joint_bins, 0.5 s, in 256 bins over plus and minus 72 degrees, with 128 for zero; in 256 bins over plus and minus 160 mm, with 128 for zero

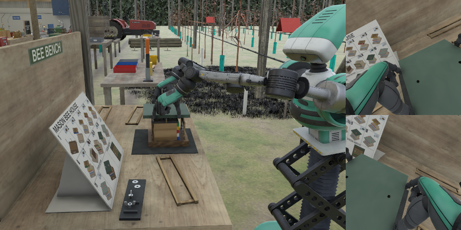R joints 85 31 -49 69 57 -75 33, 708 -177 147, 2 25 -97, 100 -3 1, 64, tips 11 -8 123, 15 99 126, 6 43 75, -10 40 66, -21 39 60. L joints 117 16 -107 62 89 -53 57, 706 16 148, 2 -25 -97, -100 -4 -1, 64, tips 11 9 123, 15 -98 125, 6 -44 74, -10 -40 66, -22 -39 60. Torso joints 204. Base. Camera 766 1255 547, -7 -95 -30, -100 7 0

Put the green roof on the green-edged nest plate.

126 128 128 128 128 129 127 131 128 128 128 128 128 128 128 128 128 128 128 128 128 128 128 126 128 127 129 126 129 130 132 128 128 128 127 131 128 128 128 128 128 128 128 128 128 128 128 128 128 128
